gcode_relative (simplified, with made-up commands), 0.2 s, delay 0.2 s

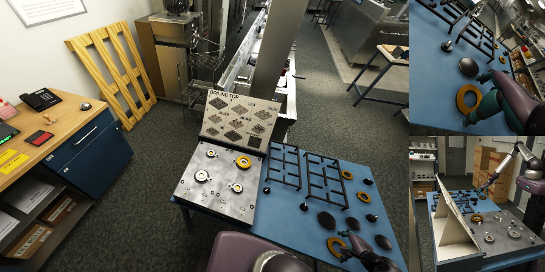R 317 -355 40, 0 0 -100, 99 -17 0, 95, tips 15 -8 124, 23 102 126, 6 102 125, -10 40 66, -21 39 60. Base. Camera 14 179 886, 62 23 -75, 35 -94 0

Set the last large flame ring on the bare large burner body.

G91 G1 X0.7 Y-1.0 Z-11.4 A0.0 B0.0 C0.0 S95.3
